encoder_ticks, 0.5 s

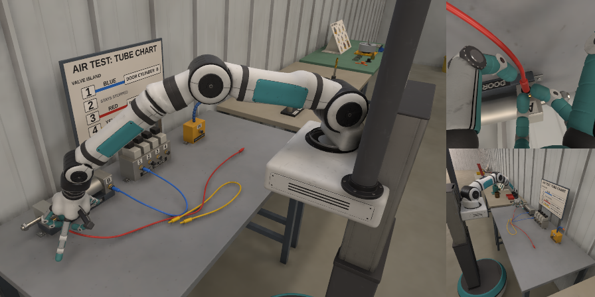R joints -39 71 58 -19 33 30, 681 455 60, 36 7 -93, 85 39 36, 29, tips 0 -21 133, 113 -37 129, 11 18 132, -12 23 133, -113 -36 129. Torso joints 837. Base. Camera -104 882 771, 44 -75 -49, -85 -52 3
1599,2856,2712,1832,2421,2393,29,0,-21,133,113,-37,129,11,18,132,-12,23,133,-113,-36,129,837,0,0,2048

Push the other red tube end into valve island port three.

1593,2803,2762,1831,2427,2399,40,0,-28,133,112,-36,130,17,23,133,-16,22,133,-113,-36,129,837,0,0,2048
